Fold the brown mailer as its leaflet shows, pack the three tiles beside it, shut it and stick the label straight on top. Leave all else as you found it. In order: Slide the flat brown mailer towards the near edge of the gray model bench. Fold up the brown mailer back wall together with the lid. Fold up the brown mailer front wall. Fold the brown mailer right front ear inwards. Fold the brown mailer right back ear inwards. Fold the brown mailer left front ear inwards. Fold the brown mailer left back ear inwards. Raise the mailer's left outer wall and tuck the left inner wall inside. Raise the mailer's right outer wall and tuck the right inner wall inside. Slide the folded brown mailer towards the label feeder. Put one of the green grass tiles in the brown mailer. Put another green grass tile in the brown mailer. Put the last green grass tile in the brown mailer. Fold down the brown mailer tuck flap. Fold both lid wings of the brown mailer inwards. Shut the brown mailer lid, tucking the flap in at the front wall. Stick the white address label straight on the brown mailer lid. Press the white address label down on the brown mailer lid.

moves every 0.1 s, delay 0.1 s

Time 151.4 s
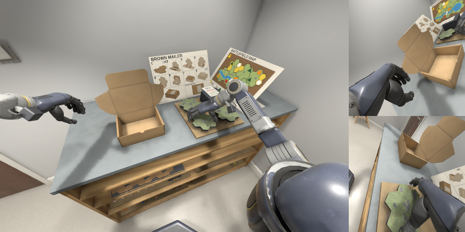C543 R534621370500600500401500517096t512470613i521621615m504623615r487631605l470624585e589596304 L404580337506597525478526406028t515475624i521431625m504432625r488431621l473429609e374586242 E481543

Rr500495505
hold
R500499499500498500500
R501499499500495500500r500499500
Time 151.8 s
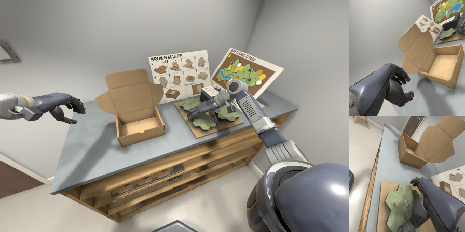C543 R534621370500600500401500517096t515470612i521623613m504623615r487625610l471620589e589596304 L404580337506597525478526406028t515475624i521431625m504432625r488431621l473429609e374586242 E481543

R501500499500492499500e499493506
R501500498500490499500
R501500498500489499500
R501499499500490499500
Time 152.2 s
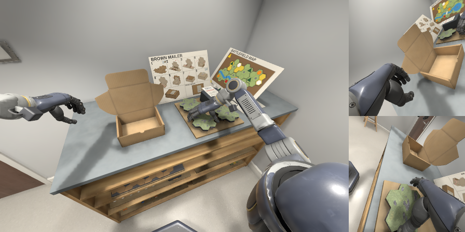C543 R535621370501600500400501506096t515470612i521623613m504623615r487624610l471620589e589594306 L404580337506597525478526406028t515475624i521431625m504432625r488431621l473429609e374586242 E481543

R501499498500493499500
R500500498500497500500
R500500499
hold
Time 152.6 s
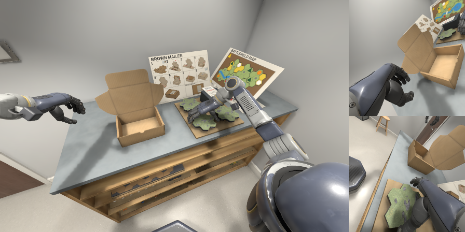C543 R535621370502600500400502495096t515470612i521623613m504623615r487624610l471620589e588592308 L404580337506597525478526406028t515475624i521431625m504432625r488431621l473429609e374586242 E481543

hold
R503500498500499500500t500504503i500494505m500494504r500495504l501495505
R504501497500498500500t500510507i500487509m500487509r500488508l501489510
R503501498t500511507i500486509r500488508l501489510
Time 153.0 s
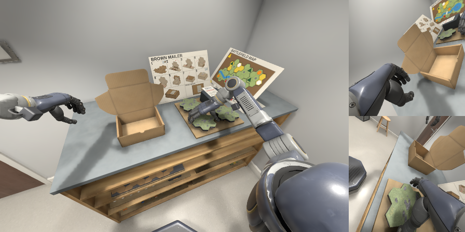C543 R536621370502600500400502494096t515472614i521621615m504621617r487621612l471618592e588592308 L404580337506597525478526406028t515475624i521431625m504432625r488431621l473429609e374586242 E481543

Ri500484508m500487507r500488507l500489508
Rt501501501i500495502m500500499
Rt501498498i500493502m500502498
Rt501503500i500493502m500502498r500498501l500499501
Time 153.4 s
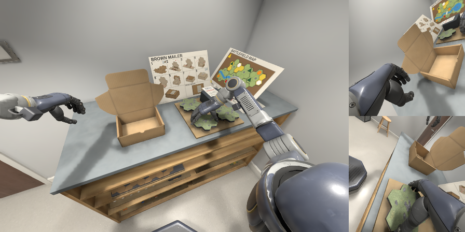C543 R536621370501600500400501493096t515476618i521613621m504610623r488608621l472605601e588593308 L404580337506597525478526406028t515475624i521431625m504432625r488431621l473429609e375586242 E481543

Rt500506502
Rt499508503i500495502m500496502r500499501l500499501
Rt499508503i500493503r500497501l500497502
Rm500497501r500499500
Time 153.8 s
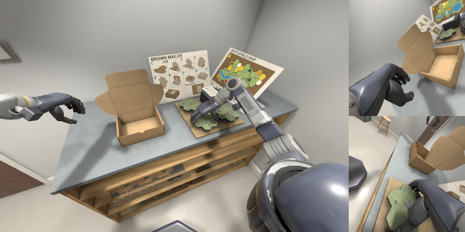C543 R536622370502600500400501493096t515479618i521611621m504609623r488608621l472604602e588593308 L404580337506597525478526406028t515475624i521431625m504432625r488431621l473429609e374586242 E481543

Rt500507502i500490504m500497501r500497501
Rr500497501
R500499499r500496501l500499500
R500497499
R500495499
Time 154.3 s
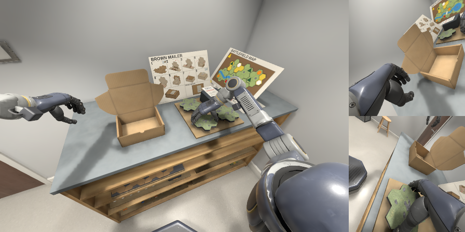C543 R536621370502600500400501493096t515482619i521610622m504606624r488606622l472601604e588592308 L404580337506597525478526406028t515475624i521431625m504432625r488431621l473429609e374586242 E481543

R500493499
R500492499
R500493498t498506502i501491503m500497501l500498502
R500495498t498507502r500497501
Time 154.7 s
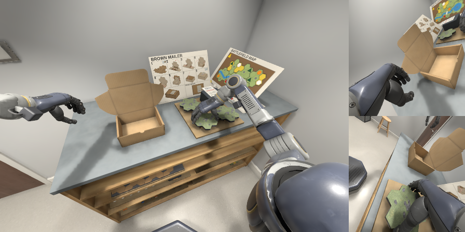C543 R536619370502600500400502493096t515482619i521608623m504606624r488605622l472601604e588591308 L404580337506597525478526406028t515475624i521431625m504432625r488431621l473429609e374586242 E481543

hold
hold
hold
R496486499
R491473500500499500500e499483510
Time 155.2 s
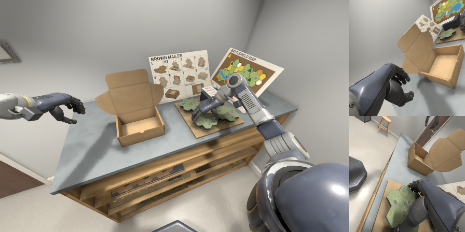C543 R536618369502600500400502493096t514484620i521607624m504603625r488604622l472599605e588591308 L404580337506597525478526406028t515475624i521431625m504432625r488431621l473429609e374586242 E481543

R483468500t500506502m500499501
R473469500500499500500
R462478500500498500500
R455489500500498500500
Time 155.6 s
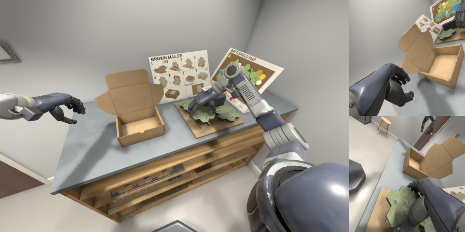C543 R528605370502600500400502492096t514485621i521606624m504602626r488604622l472599605e586584314 L404580337505597525478526406028t515475624i521431625m504432625r488431621l473429609e374586242 E481543

R451495501501498500500e475493519
R449498502501498500500t500504501i499492503m500499500r500497501l501499500e473491519
R449499501500498500500
R449499500500498500500
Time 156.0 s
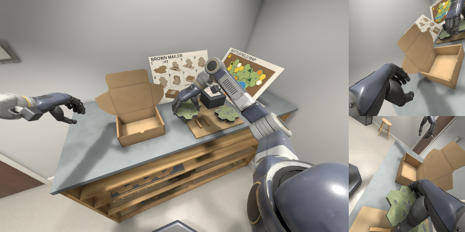C543 R507602371502600500401502488096t515486621i521606624m504602626r488604622l472599605e575581322 L404580337506597525478526406028t515475624i521431625m504432625r488431621l473429609e374586242 E481543

R449500499500498501500
R449500498501498501500t500505501m500499500l500500501
R450500494501498500500e467493510
R451501490e468494508
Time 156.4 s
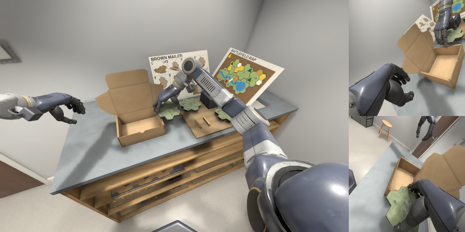C543 R484602371502600500401502485096t515486621i521605624m504601626r488603623l473598605e560579329 L404580337506597525478526406028t515475624i521431625m504432625r488431621l473429609e375586242 E481543

R451502487e468496506
R451502487500499501500e466496504
R451502487e464494503
R455502488
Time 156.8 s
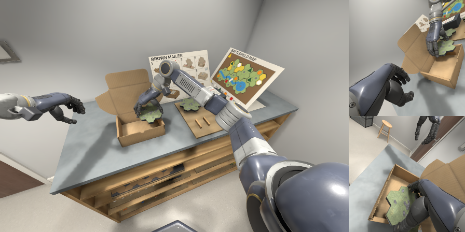C543 R462603366502600500401502483096t515487622i521605625m504600626r488603623l472598606e546576331 L404580337506597525478526406028t515475624i521431625m504432625r488431621l473429609e375586242 E481543

R473501492
R492500497
Rt499504501i501493502m500499500
R503499499
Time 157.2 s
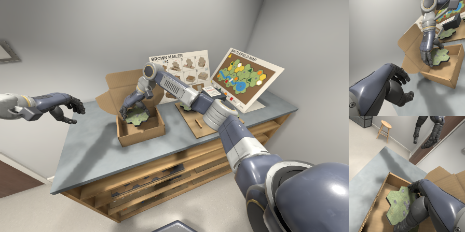C543 R449604363502600500401502483096t515488622i521604625m504600626r488603623l472598606e536574332 L404580337506597525478526406028t515475624i521431625m504432625r488431621l473429609e375586242 E481543

Rt499505501l500499501
Ri500493501m500499499
Rl500498501
Rt499505501i500492501m500499499
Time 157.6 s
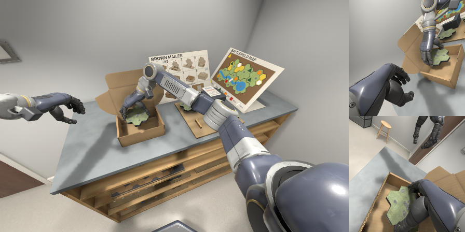C543 R449604363502600500401502483096t515488622i521604625m504599626r488602623l472597606e536574332 L404580337506597525478526406028t515475624i521431625m504432625r488431621l473429609e375586242 E481543

R502500499t500506501i500492501m500498500l500499500
hold
hold
hold
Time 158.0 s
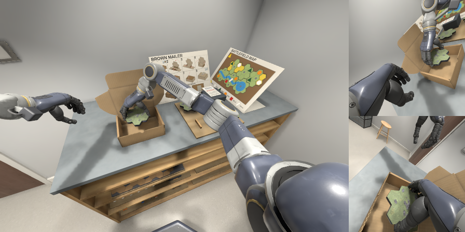C543 R449604363502600500401502483095t515490622i521602624m504597625r488602623l473593608e537575332 L404580337506597525478526406028t515475624i521431625m504432625r488431621l473429609e375586242 E481543

R502512497
R502524496t499504501l499503499
R501528497t499503501r499499500
R501528498
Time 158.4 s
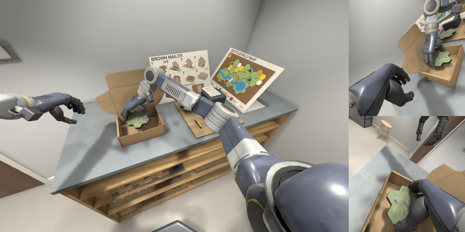C543 R450610362502600500401502483094t515490623i521602624m504597625r488602623l473591608e538578331 L404580337506597525478526406028t515475624i521431625m504432625r488431621l473429609e375586242 E481543

R501527499t499502501
R501524499t500501500i500495501m500501500r500501499e501509497
R501518499t500500499r500502499
R502513499t501501500i500495501m500502500
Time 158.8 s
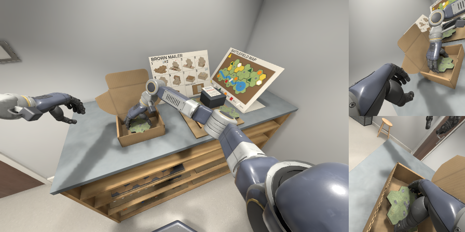C543 R449622362502600500401502483096t514488622i521600624m504597625r487602623l473594608e538584329 L404580337506597525478526406028t515475624i521431625m504432625r488431621l473429609e375586242 E481543

R501509499m500501500r500499500
R501507500t500505502i500494502r500499500
R501504499t500509502i500493501m500498500
Rt499508502i500495501
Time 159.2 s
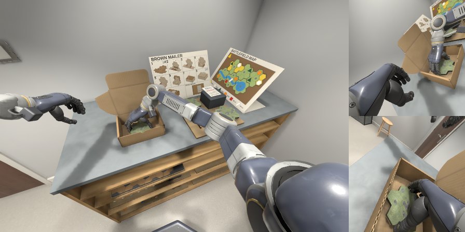C543 R449627362501600500401501483096t515487622i521599625m504598625r487603622l473594608e538586329 L404580337506597525478526406028t515475624i521431625m504432625r488431621l473429609e375586242 E481543

Rt500509503i500490501m500493501r500498500l500499501
Ri500490501r500498501l500496502
Rt500506503m500495501
Rt500506502m500497500r500499500
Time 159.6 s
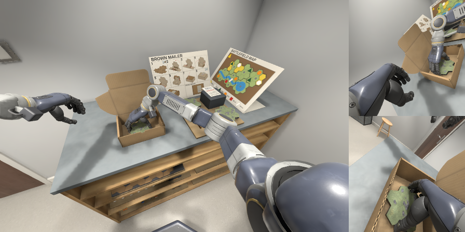C543 R449627362501600500401501483094t515487623i521598625m504596625r488603622l473592608e539587329 L404580337506597525478526406028t515475624i521431625m504432625r488431621l473429609e375586242 E481543

Rt500503501i500497500m500499500l500501500
Rt500501500i500501500m500501500r500500499l500504499
Rt500499500i500503500m500502500r500502500
R502501500t500498499i500503500m500503500r500504500l500505498
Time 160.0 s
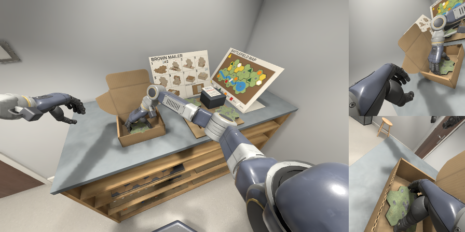C543 R449627362501600500401501483096t514486622i521598624m504596625r488602622l473590609e539587329 L404580337506597525478526406028t515475624i521431625m504432625r488431621l473429609e375586242 E481543

Rt500497499i500504500m500505500l500506498
Rt500496498i500507499m500511500r500508497l500508497
R501501499t500488494i500515494m500522494r500511494l500518490
Rt502485490i500513492m500528488r500514491l500519487
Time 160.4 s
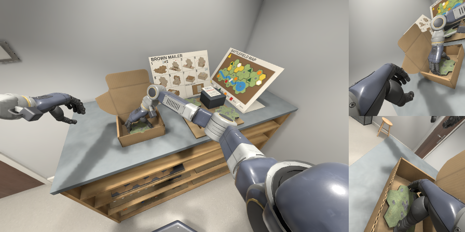C543 R449627362501600500401501483096t514483621i521604624m504599625r488607621l473596607e538587329 L404580337506597525478526406028t515475624i521431625m504432625r488431621l473429609e375586242 E481543

Rt501490493i500511493m500523487
Rt500498497i500508494m500507494r500506496
Rt497502500i500505497m500498500
Rt498501500m500494503
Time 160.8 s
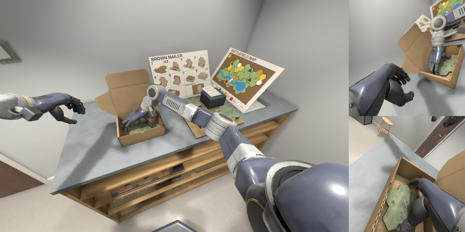C543 R450627362502600500401502483096t516470613i521618616m504627613r488621613l473612597e539587328 L404580337506597525478526406028t515475624i521431625m504432625r488431621l473429609e375586242 E481543

Rt500501500
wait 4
R501499499
hold
hold
R501493499
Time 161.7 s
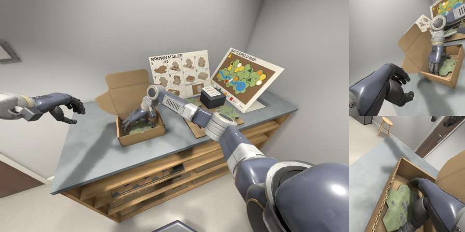C543 R450627362502600500401502483096t515473614i521621615m504621616r487622612l473612596e538587328 L404580337506597525478526406028t515475624i521431625m504432625r488431621l473429609e375586242 E481543

R501482499
R501471499
R501461499
R506458500500501500500e501479506
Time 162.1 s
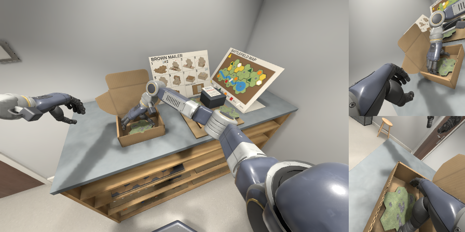C543 R450620362502600500401502483096t515473614i521621615m504621616r487622612l473612596e538584329 L404580337506597525478526406028t515475624i521431625m504432625r488431621l473429609e375586242 E481543

R514463502e509480505
R527473504500503500500
R540485506500505500500
R548493508500505500500
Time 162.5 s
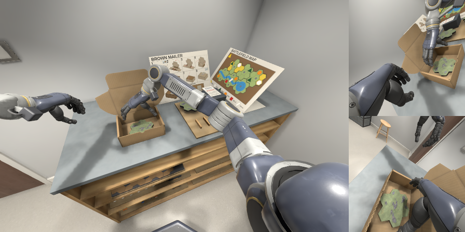C543 R456604363502600500401502486096t515473614i521621615m504621616r487622612l473612596e543576332 L404580337506597525478526406028t515475624i521431625m504432625r488431621l473429609e375586242 E481543

R550496509500505500500
R550496510500505500500e534502493
R549497512500506500500e532501492
R548498515499507499500e526501492
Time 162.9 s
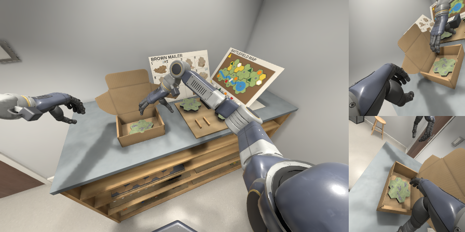C543 R477602367501600501400501494096t515473614i521621615m504621616r487622612l473612596e559579329 L404580337506597525478526406028t515475624i521431625m504432625r488431621l473429609e375586242 E481543

R547499517499508499500e523500492
R547499519500508500500e522500491
R547499519500508500500e520500491
R545500520500508500500e516498493
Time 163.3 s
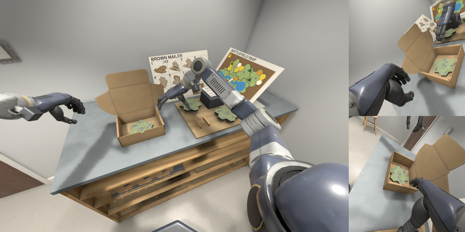C543 R498601375502600500400502506096t515473614i521621615m504621616r487622612l473612596e571579325 L404580337506597525478526406028t515475624i521431625m504432625r488431621l473429609e375586242 E481543

R542500522500509500500e512496495
R533500529500510499500e502492501
R520501538501512499500e491487508
R509502544501514500500
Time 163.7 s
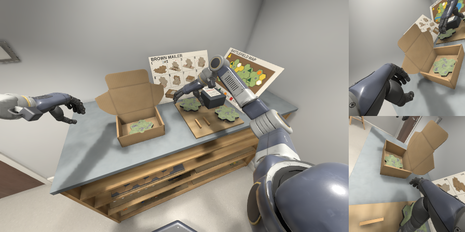C543 R516602386501600499402502520096t515473614i521621615m504621616r487622612l473612596e576578323 L404580337505597525478526406028t515475624i521431625m504432625r488431621l473429609e374586242 E481543

R504502547501515500500
R501501537500512499500
R500500517
hold
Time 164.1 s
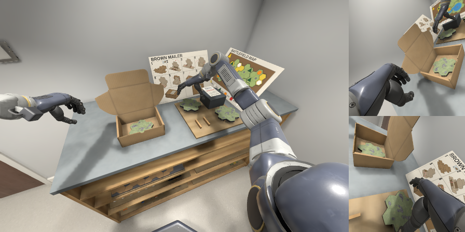C543 R519603405502600498408502539096t515473614i521621615m504621616r487622612l473612596e566571328 L404580337506597525478526406028t515475624i521431625m504432625r488431621l473429609e375586242 E481543

R500499498
hold
hold
hold
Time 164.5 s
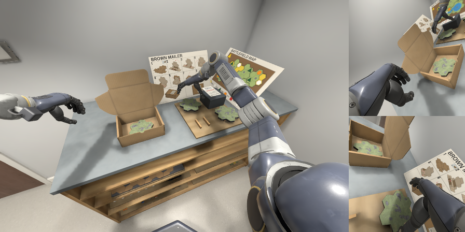C543 R519603406502600499408502540096t515473614i521621615m504621616r487622612l473612596e566570329 L404580336506597525478526406028t515475624i521431625m504432625r488431621l473429609e374586242 E481543

hold
hold
R499499498
hold
hold
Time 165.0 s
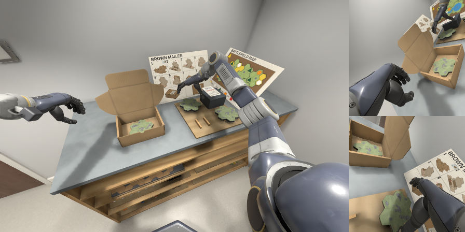C543 R518603406502600499408502540096t515473614i521621615m504621616r487622612l473612596e566570328 L404580337506597525478526406028t515475624i521431625m504432625r488431621l473429609e375586242 E481543

hold
R500511499t500498499i500502499m500502499r500502498l498507493
R501523500
R501527500
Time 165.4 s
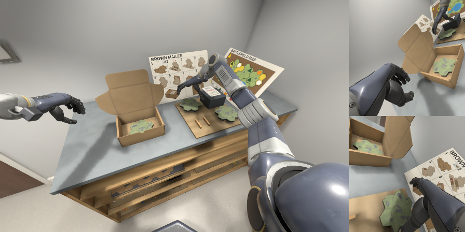C543 R518607406502600499408502540096t515472614i521622614m504622615r487623611l473614595e566571328 L404580337506597525478526406028t515475624i521431625m504432625r488431621l473429609e375586242 E481543

R500525499i500501499m500501499l499503497
R500522499l499503497
R501518499e499507498
R501514499l499503497e500505498
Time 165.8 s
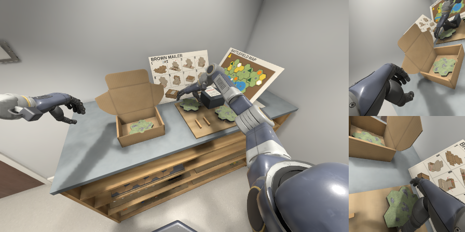C543 R518617406502600499408502540096t515471613i521623613m504623614r487624610l472617592e565577327 L404580337506597525478526406028t515475624i521431625m504432625r488431621l473429609e375586242 E481543

R501512498e500504498
R500506499e498503498
R500501499e498500499
Re497500500
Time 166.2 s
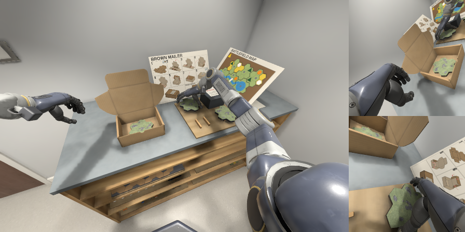C543 R518621406502600499408502540096t515471613i521623613m504623614r487624610l471618591e566579327 L404580337506597525478526406028t515475624i521431625m504432625r488431621l473429609e374585242 E481543

hold
hold
Rt501504502i500496503m500496503r500496503l500495504
Rt501511507i500488509m500488509r500489508l500488510
Rt500512507i500488508m500488508r500489508l500488509
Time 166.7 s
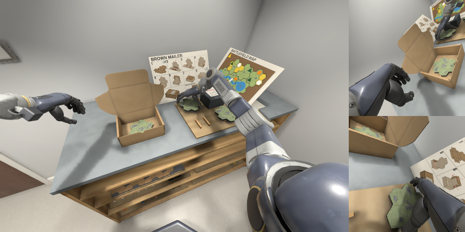C543 R518622406502600499408502540096t515471613i521622613m504623615r487623611l472617593e565580327 L404580337506597525478526406028t515475624i521431625m504432625r488431621l473429609e375586242 E481543

Ri500486508m500487507r500488507l500490507
Rt500501501i500495502m500495502r500492505l500497502
Rt501496497i499494502m500501499
Rt501501499i499493502m500502498
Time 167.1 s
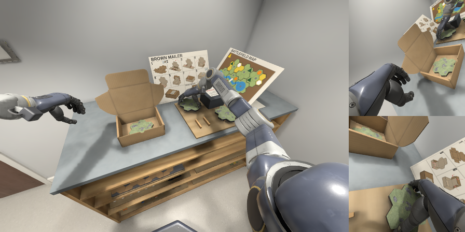C543 R518621406502600499408502540096t515479619i522614621m504609624r488609620l472604603e565579327 L404580337506597525478526406028t515475624i521431625m504432625r488431621l473429609e375586242 E481543

Rt500506501i499494502
Rt500508503i500497501
Rt500509503i500495502m500497501r500497500l500499501
Rt500506502i500493503
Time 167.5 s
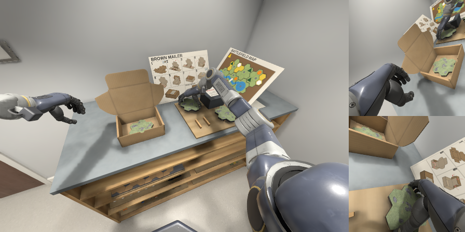C543 R518622406502600499408502540096t516479618i521611621m504611622r488607622l472604602e565580327 L404580337506597525478526406028t515475624i521431625m504432625r488431621l473429609e374586242 E481543

Ri500492504
Rt499503501i500490504m500498501r500499500
Rt499504502i500489505m500498502r500498500l500499501
Rt499505502m500498502
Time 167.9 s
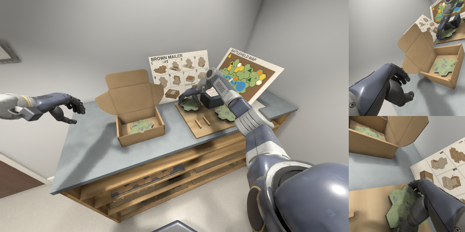C543 R518621406502600499408502540096t516482619i521612622m504608623r488604622l472603603e565579327 L404580337506597525478526406028t515475624i521431625m504432625r488431621l473429609e375586242 E481543

Rt499507502m500497501r500498500l501498501
hold
R501499499
R500495499
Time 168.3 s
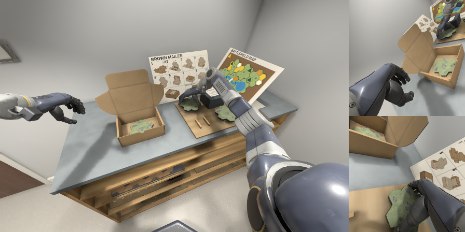C543 R518621407502600499408502540096t515484620i522611622m504605625r488602622l472600605e565579327 L404580337506597525478526406028t515475624i521431625m504432625r488431621l473429609e375586242 E481543

R499486498
R498477497t500507502i499488504m500497501r500496500l499499501
R496469492501498500500
R493465485501495500500
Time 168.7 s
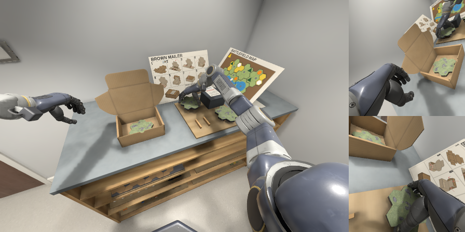C543 R518616406502600499408502540096t515485620i522609623m504604625r488601622l473599605e566577327 L404580337506597525478526406028t515475624i521431625m504432625r488431621l473429609e375586242 E481543

R494469475500491500500e511491497
R496478465499488500500
R497489458500484500500
R494496455500483501500i499492502r500498500
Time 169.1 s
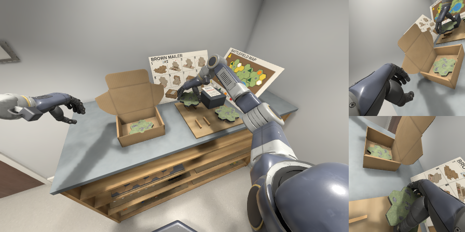C543 R516603396502600500404502528096t515487621i522607624m504603625r488599622l472598606e571575326 L404580337506597525478526406028t515475624i521431625m504432625r488431621l473429609e375586242 E481543

R481499461499486501500
R466500470499490500500e493505502
R456500476499492500500e484500508
R452499479499493500500m500497501r500498501e478500510
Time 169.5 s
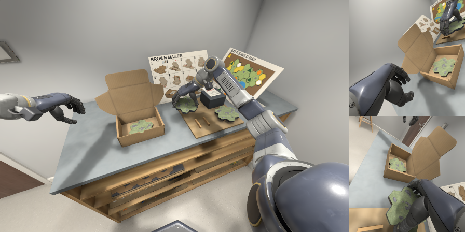C543 R507602380502600500400502507096t516487621i521605624m504603625r488598622l472598606e574579323 L404580337505597525478526406028t515475624i521431625m504432625r488431621l473429609e374586242 E480543

R450499479500493500500e474499511
R451499480500493500500e471498511
R451500483500493500500e469497510
R450502485500495501500e468497509
